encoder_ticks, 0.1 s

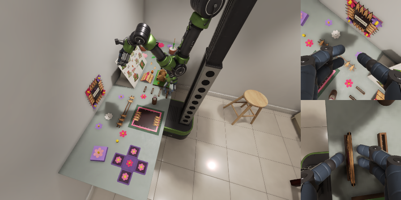R joints -68 -3 79 42 -73 45, 163 202 40, 11 45 -88, 99 1 13, 20, tips 0 -19 146, 12 18 147, -12 18 147. L joints 33 5 136 40 -104 104, 482 400 420, 43 30 -85, 57 -82 0, 20, tips 0 19 145, 12 -18 147, -12 -18 147. Torso joints 816. Base. Camera 143 1017 935, 13 -60 -79, -96 -27 5
1269,2019,2951,2522,1215,2564,20,0,-19,146,12,18,147,-12,18,147,2419,2103,3601,2505,864,3230,20,0,19,145,12,-18,147,-12,-18,147,816,0,0,2048

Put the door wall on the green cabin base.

1269,2019,2952,2522,1215,2564,11,0,-15,146,12,12,147,-12,13,147,2419,2103,3601,2505,864,3230,20,0,19,146,12,-18,147,-12,-18,147,816,0,0,2048
